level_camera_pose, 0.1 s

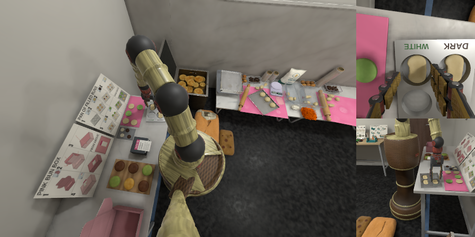R -235 972 602, 0 100 2, 100 0 4, 58. Base. Camera 1027, 0 90 44, 100 0 0
R441743401500600502600500504058 B500500500

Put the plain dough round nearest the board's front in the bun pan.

R436739394498600508600501509068
